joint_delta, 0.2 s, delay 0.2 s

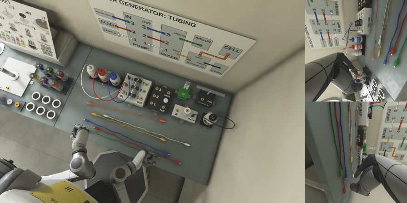R joints -10 14 -61 97 -65 -81 30, 365 -140 71, 31 -76 -57, 93 38 0, 9, tips 16 33 134, 16 68 135, 7 47 80, -11 43 71. L joints -29 15 -47 126 -73 -97 20, 245 291 199, -13 81 -57, -99 -15 0, 14, tips 15 -29 134, 16 -72 135, 7 -47 80, -11 -43 71. Torso joints 922. Base. Camera 409 -96 1231, 19 14 -97, 58 -81 0

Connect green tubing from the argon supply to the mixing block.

R502499501476499510520501t500500500i499501500m500500500r500500500 L503512514347526561650501t500500500i500500500m500500500r500500500 B500500500
